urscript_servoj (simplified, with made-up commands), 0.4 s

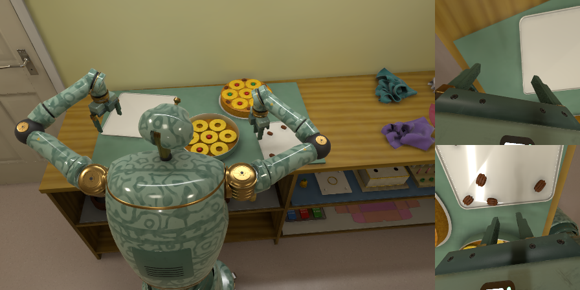R joints 112 67 -81 114 -128 127 75, 491 -331 85, -2 0 -100, -95 -30 2, 36. L joints 137 62 -96 111 -117 129 66, 486 307 167, 0 1 -100, 89 -46 0, 110. Torso joints 149. Base. Camera -464 -189 1078, 67 3 -75, 2 -100 -2
right: servoj([1.9495, 1.1751, -1.4080, 1.9880, -2.2377, 2.2090, 1.3103])
right: rq_move(172)
left: servoj([2.3907, 1.0815, -1.6811, 1.9384, -2.0465, 2.2531, 1.1600])
left: rq_move(0)
set_torso([0.149])
set_base([0.000, 0.000, 0.0000])

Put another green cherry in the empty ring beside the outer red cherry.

right: servoj([1.9956, 1.2863, -1.4745, 1.7544, -2.2970, 2.2231, 0.9509])
left: servoj([2.3909, 1.0807, -1.6817, 1.9379, -2.0471, 2.2535, 1.1599])
set_base([0.000, 0.000, 0.0005])
